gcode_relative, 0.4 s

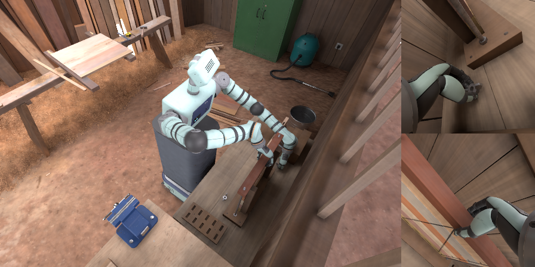R 550 -78 355, -2 -8 -100, 100 6 -2, 34, tips 16 15 106, 18 63 106, 3 62 108. L 618 195 15, -3 9 -100, -36 93 9, 17, tips 12 -24 105, 18 -55 106, 5 -52 106. Base. Camera 649 -737 1286, -38 51 -77, 80 60 0

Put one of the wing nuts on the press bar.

T1 G91 G1 X0.1 Y0.4 Z-2.4 A0.0 B0.0 C0.0 S19.3
T1 M100 (thumb) -1.9 -22.1 4.7
T1 M100 (index) -0.3 5.2 1.1
T1 M100 (middle) -0.5 6.0 1.5
T2 G91 G1 X-0.5 Y0.0 Z15.7 A0.0 B0.0 C0.0 S2.0
